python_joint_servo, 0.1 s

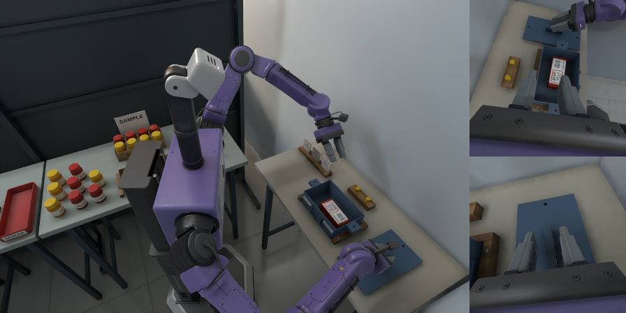R joints 49 39 125 91 28 50 10, 688 -142 56, 74 35 -57, 42 -91 0, 38. L joints 155 30 13 104 32 -42 106, 561 154 236, 33 -67 -67, -90 -44 0, 36. Torso joints 737. Base. Camera 202 -537 934, -3 71 -70, 100 1 -3
right.servo_j([0.850, 0.686, 2.185, 1.588, 0.481, 0.875, 0.167])
right.gripper.move(0.038)
left.servo_j([2.707, 0.519, 0.225, 1.821, 0.558, -0.737, 1.849])
left.gripper.move(0.036)
torso.move(0.737)
base.move(0.000, 0.000, 0.000)

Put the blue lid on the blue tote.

right.servo_j([0.831, 0.675, 2.175, 1.567, 0.459, 0.856, 0.186])
